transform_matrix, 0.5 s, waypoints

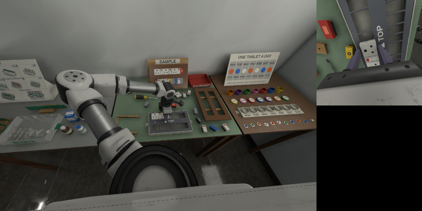R 622 -82 54, 0 0 -100, -100 0 0, 52. Base. Head -4 53. Camera 245 -6 650, 61 -5 -79, -8 -100 0
matrix: -0.002 -1.000 -0.002 0.622 -1.000 0.002 0.005 -0.082 -0.005 0.002 -1.000 0.054; gripper: 0.052
base: 0.000 0.000 0.000
head: -0.076 0.917

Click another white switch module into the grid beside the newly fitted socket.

matrix: -0.012 -1.000 -0.007 0.601 -1.000 0.012 0.005 -0.128 -0.004 0.007 -1.000 0.084
head: -0.079 0.917
